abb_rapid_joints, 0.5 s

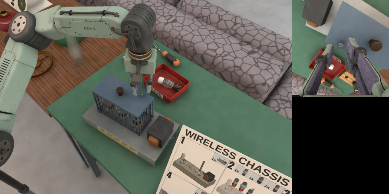R joints -39 118 74 89 -118 -104 -106, 704 -102 224, 0 0 -100, -75 66 -1, 27. Torso joints 619. Base. Camera 452 -512 833, 32 49 -81, 83 -56 -2
MoveAbsJ [-39.1,117.7,74.1,88.8,-118.3,-104.3,-106.2], vmax, fine, tool0;
g_MoveTo 26.6;
Set_torso [618.8];
Set_base [0.0,0.0,0.0];

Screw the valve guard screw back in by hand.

MoveAbsJ [-40.0,116.5,75.8,91.5,-117.5,-101.7,-106.7], vmax, fine, tool0;
g_MoveTo 22.6;
Set_base [0.1,-0.1,0.0];
